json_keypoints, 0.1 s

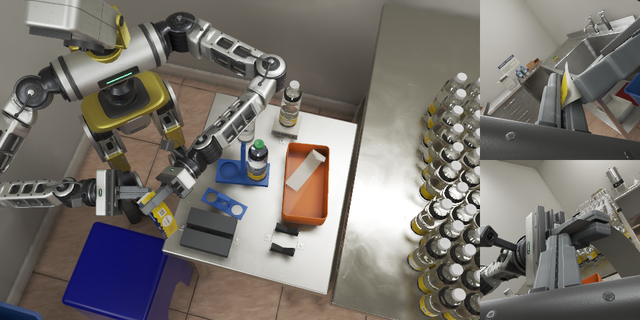R 473 -71 363, 54 80 25, 82 -44 -38, 1. L 511 -84 362, 35 -94 1, -60 -22 -77, 2. Base. Camera 932 -62 1393, -38 20 -90, 47 88 0
{"right": {"points": [407.9, -167.1, 333.4, 464.6, -66.4, 367.2, 481.4, -75.3, 359.5]}, "left": {"points": [469.2, 28.1, 361.5, 504.2, -86.9, 353.8, 517.2, -82.0, 370.6]}, "base": [0.0, 0.0, 0.000]}

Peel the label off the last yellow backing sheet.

{"right": {"points": [417.4, -173.3, 328.4, 466.8, -69.4, 364.0, 484.2, -77.8, 358.7]}, "left": {"points": [467.4, 28.1, 359.5, 501.9, -87.0, 351.5, 514.1, -82.6, 367.1]}}
